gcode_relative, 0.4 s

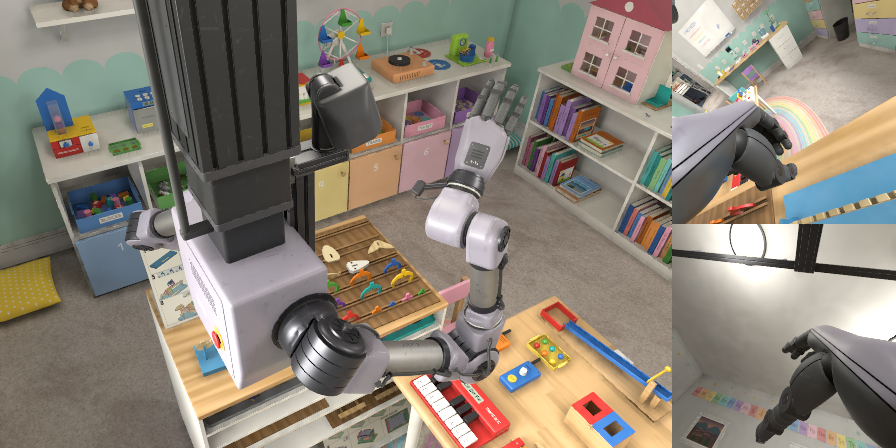R 461 -76 909, 87 49 4, -3 -3 100, 96, tips 15 -12 123, 26 105 124, 5 106 125, -16 106 122, -40 102 103. L 188 280 159, 0 -1 -100, -4 100 -1, 20, tips 15 -29 124, 22 -64 125, 5 -64 125, -11 -40 66, -27 -37 59. Base. Camera -248 -694 1388, 41 65 -64, 86 -52 2

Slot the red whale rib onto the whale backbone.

T2 G91 G1 X0.0 Y0.0 Z0.0 A0.0 B0.0 C0.0 S20.1
M100 (base) 71.1 -50.7 5.5
